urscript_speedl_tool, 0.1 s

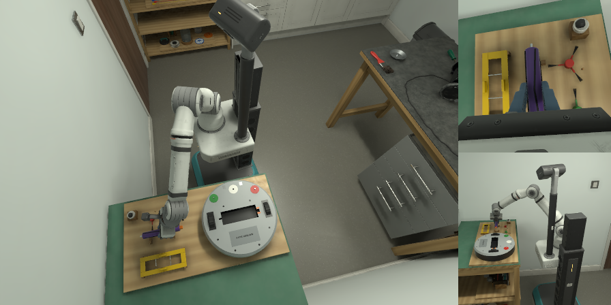R -293 963 161, -46 87 -18, -21 9 97, 24. Base. Camera 1930, -1 88 48, 100 1 0

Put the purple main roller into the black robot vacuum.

speedl(in_tool([-0.139, -0.010, -0.201, -0.10, -0.01, -0.05]), a=5)
rq_move(254)
set_base([0.000, 0.000, 0.00])
